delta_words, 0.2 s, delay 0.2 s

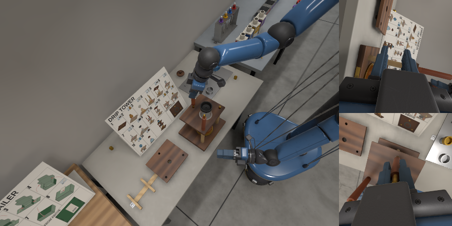R 19 690 491, -26 96 4, 16 0 99, 18. L 132 887 266, -98 13 16, -13 -99 2, 30. Base. Camera 988, -11 86 49, 99 12 0

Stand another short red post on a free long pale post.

R down 19 tipaway 0 close 18 L right 0 B500500500
